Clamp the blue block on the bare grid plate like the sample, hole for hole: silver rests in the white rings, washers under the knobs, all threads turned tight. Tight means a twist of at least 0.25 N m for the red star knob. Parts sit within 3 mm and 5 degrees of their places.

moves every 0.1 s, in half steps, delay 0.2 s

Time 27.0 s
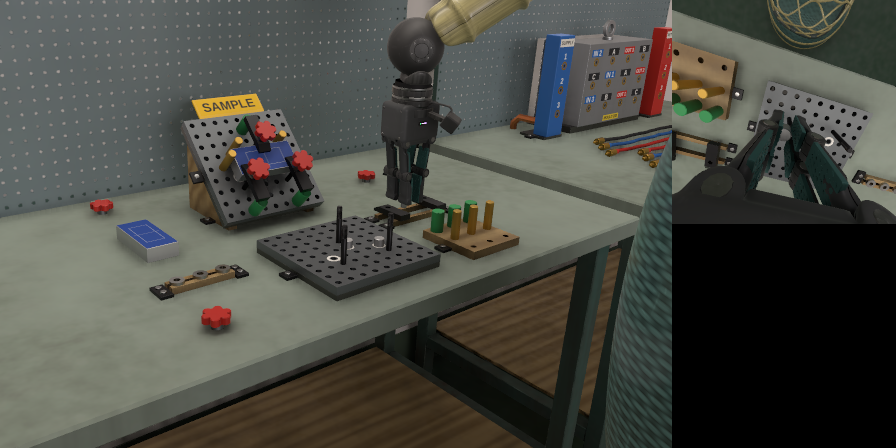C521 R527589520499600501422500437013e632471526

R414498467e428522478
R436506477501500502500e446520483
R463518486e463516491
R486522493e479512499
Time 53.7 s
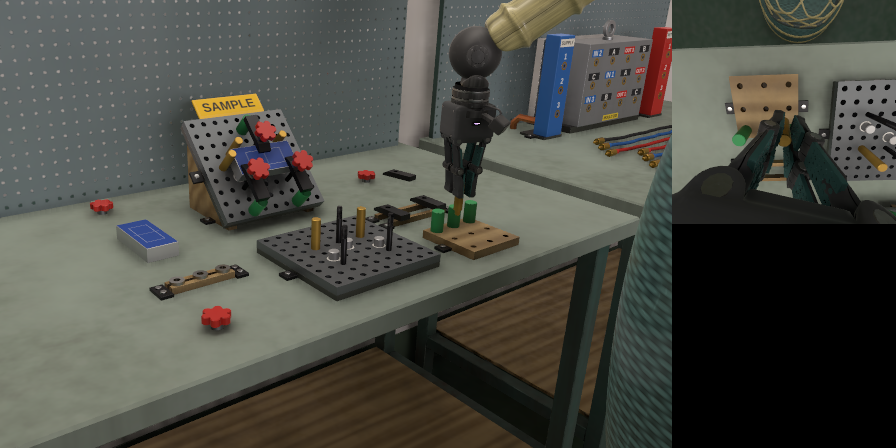C521 R555593544499600501406499467011e657468530

R406478449500518500500e417494464
R404480450501518502500e419498463
R405482452501518502500e422502461
R406482451501518502500e421504459
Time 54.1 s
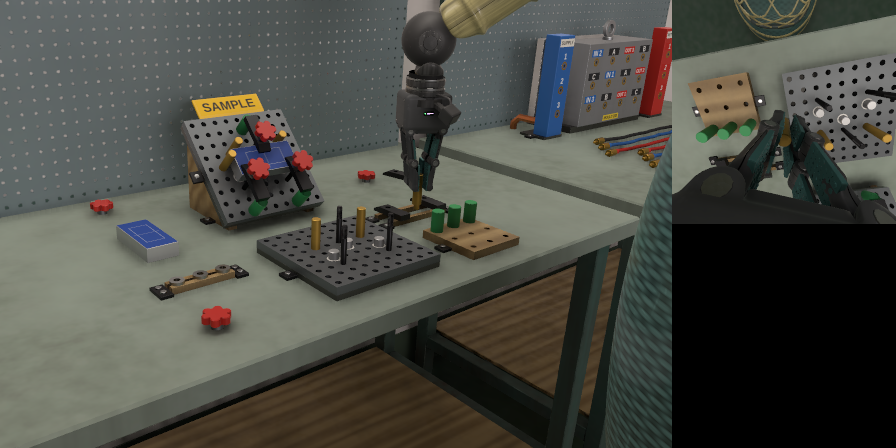C521 R534587533500600502402500481011e638466522

R406480451500518500500e423506459
R406482449498518501500e423510459
R406486449499518503500e424514456
R409492452501518502500e424518456
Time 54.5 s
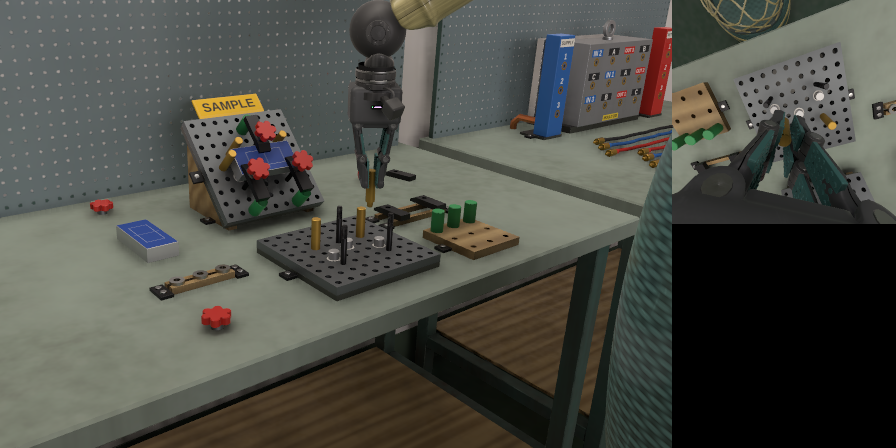C521 R516584524500600502400500493011e621467513

R423512459501516502500e430522464
R444536471501514502500e441526477
R472554487501510502500
R492558497
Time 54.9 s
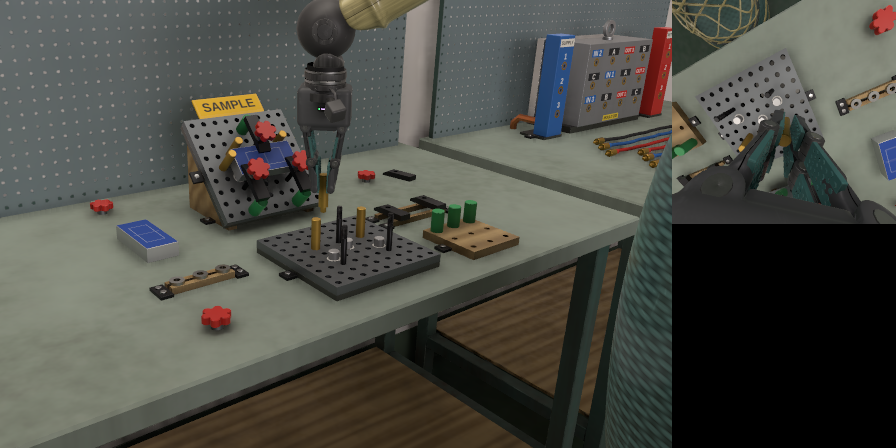C521 R495584513500600502400500507011e604471504

R502544499
R503528501
R501514502
R500508500
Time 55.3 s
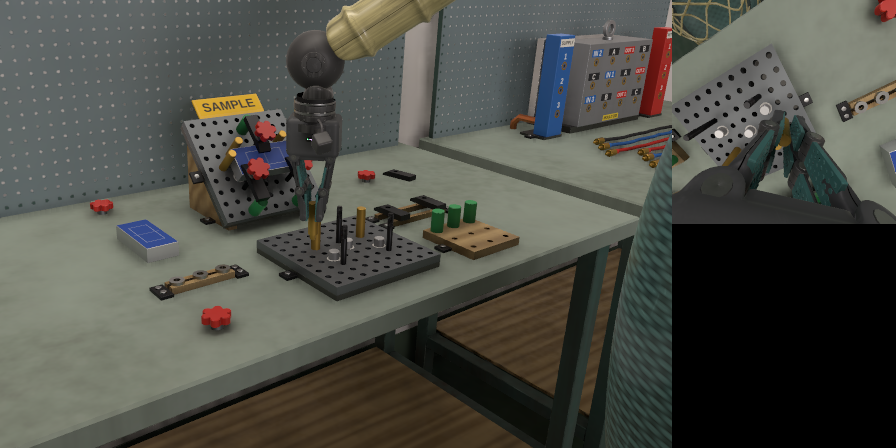C521 R493595512500600502401499511011e597475503

R502504499
hold
hold
hold
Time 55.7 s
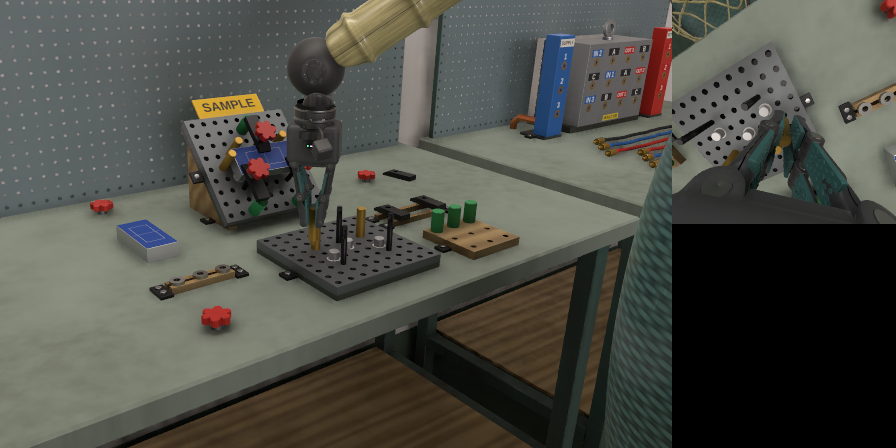C521 R493597512500600502401499510011e596476503

hold
R500500500
R500502500498500501500
R500504500
R500504500
R500506500
R500508500
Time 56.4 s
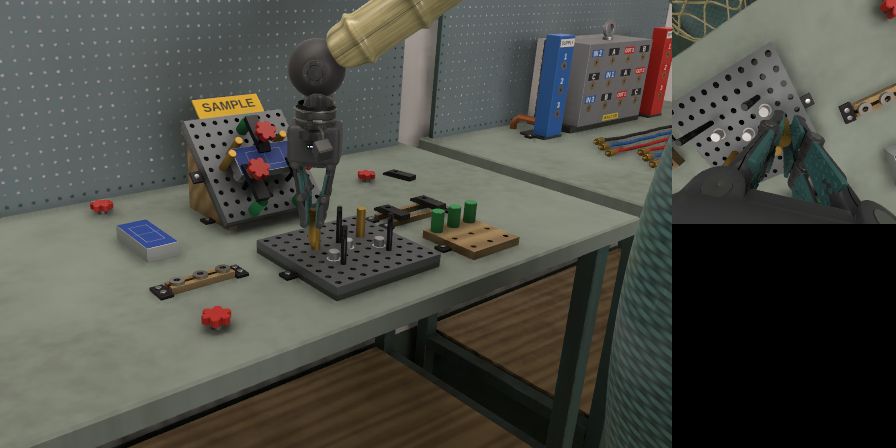C521 R493597512499600501401499510011e596476504

R500510500
R500510500
R499510498
R500510500
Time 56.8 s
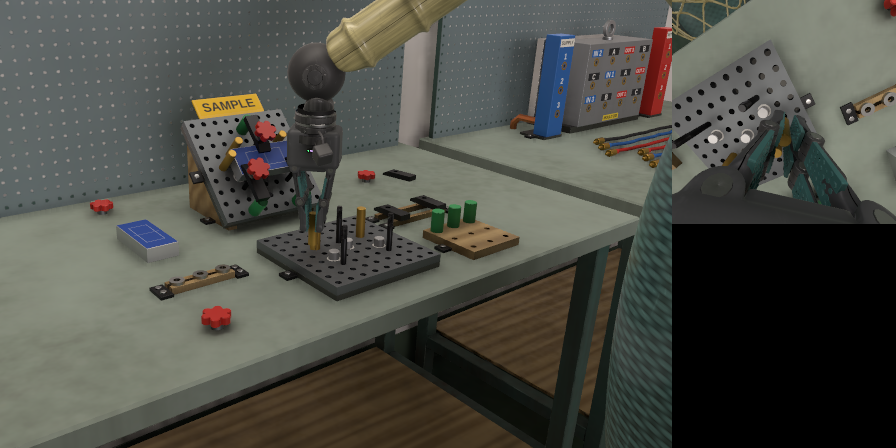C521 R493599512499600501401499510011e595477504

R502510499e498508510
R502510499e498508510
R500510500e495506504
R500508500e494504501
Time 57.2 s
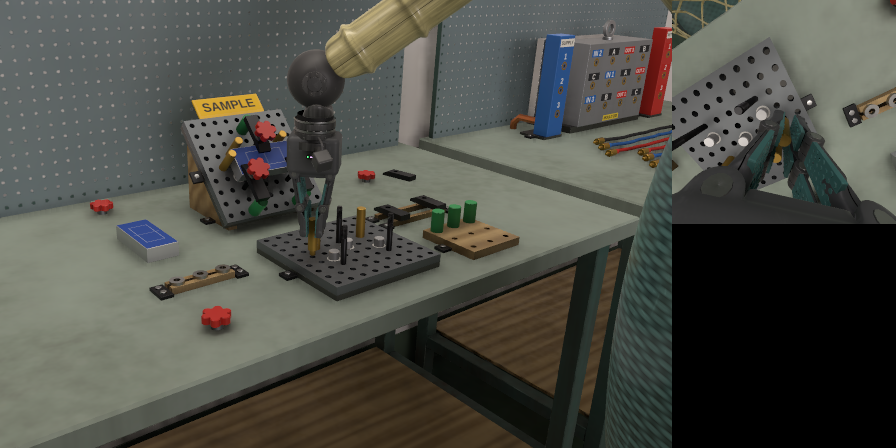C521 R493602512499600501401499510011e594478505

R500510500
R500510500
R500508500
hold
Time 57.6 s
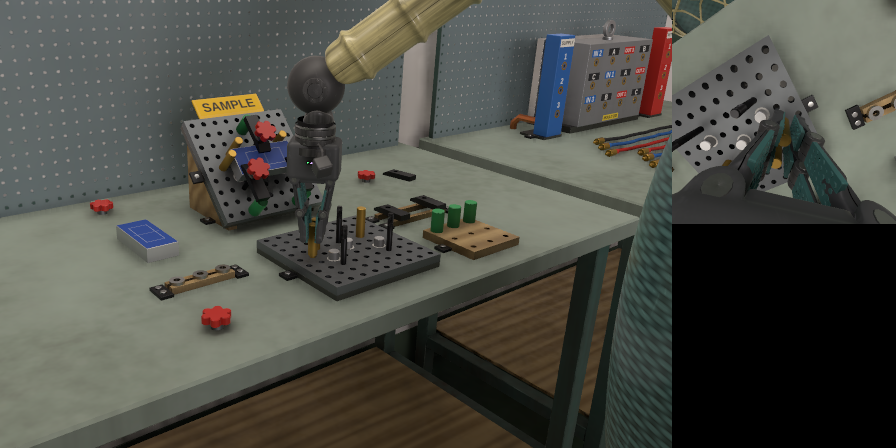C521 R493604512499600501401499510011e593479505

hold
R500500500
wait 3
R500500500500500500513
hold
hold
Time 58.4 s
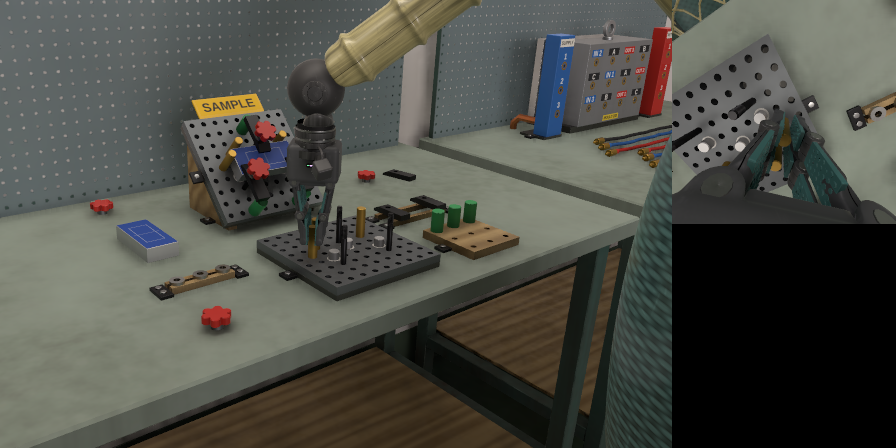C521 R493605512499600501401499510011e593480505

hold
R500494500
R500480500
R500462500
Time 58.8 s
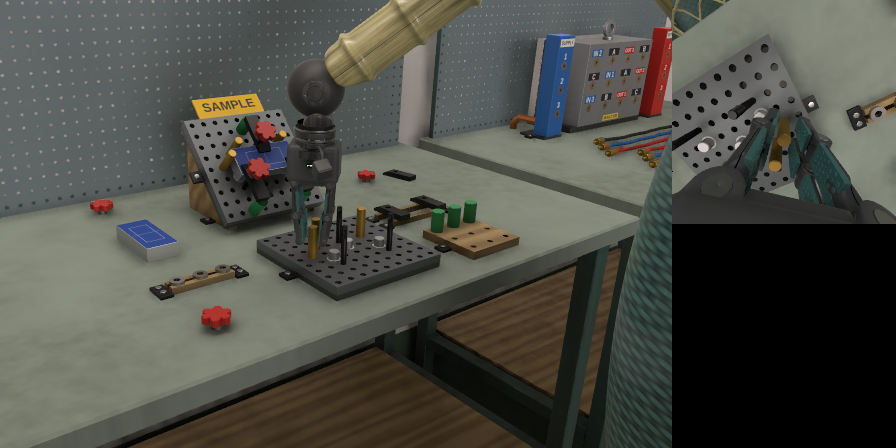C521 R493605512499600501401499510024e593480505

R499438498
R509428505500502500500e534472497
R532440521499506498500e545472507
R554464539499512498500e552470513
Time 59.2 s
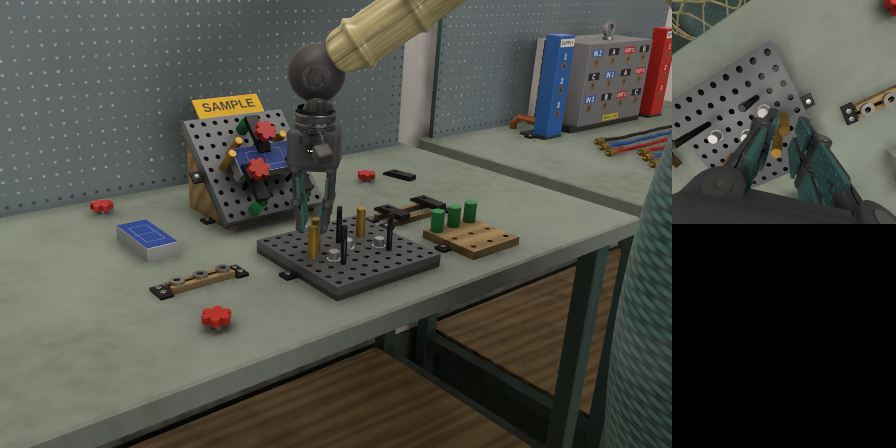C521 R493597512499600501401499510024e596476504

R572488550500518500500e557472518
R582504557500520500500
R585510560500522500500
R585510560499522498509
